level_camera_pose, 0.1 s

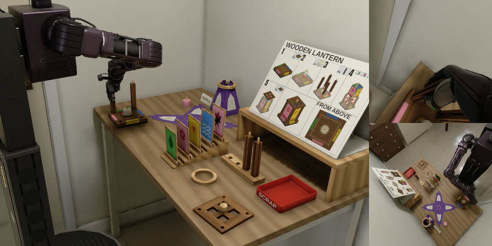R -320 618 1569, 2 100 -3, -43 3 90, 15, tips 11 23 105, 19 50 106, 5 51 105, -9 34 51, -18 32 46. Base. Camera 1512, 1 42 91, 100 -1 0
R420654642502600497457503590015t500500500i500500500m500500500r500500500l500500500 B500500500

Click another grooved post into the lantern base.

R420653642502600496457504590000t502513497i499491497m500493497
